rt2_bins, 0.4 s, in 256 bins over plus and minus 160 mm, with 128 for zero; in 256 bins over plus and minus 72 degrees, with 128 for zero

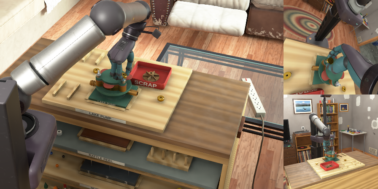R 472 -276 137, 7 -6 -100, -80 59 -9, 19, tips 15 31 123, 24 65 125, 6 66 124, -10 42 56, -22 42 51. Camera -941 -430 1107, 80 5 -60, 9 -100 3

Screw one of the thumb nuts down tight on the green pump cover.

0 128 128 128 128 128 128 188 128 123 129 128 132 128 128 132 128 128 128 128 128 128 128
